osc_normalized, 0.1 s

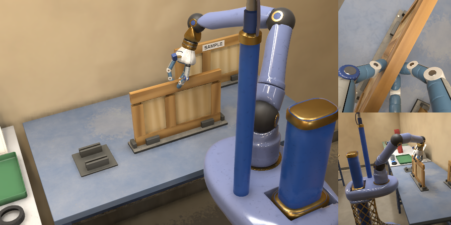R 475 113 251, -3 40 -92, 100 1 -3, 16, tips 0 -22 147, 11 8 145, -11 8 144. Base. Camera -905 756 1106, 77 -33 -55, -43 -90 -5

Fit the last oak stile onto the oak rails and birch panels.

[0.001, 0.000, -0.016, 0.000, 0.000, 0.000, 0.98, 0.000, 0.000, 0.000, 0.000, 0.000, 0.000, 0.000, 0.000, 0.000, 0.000, 0.000, 0.000]
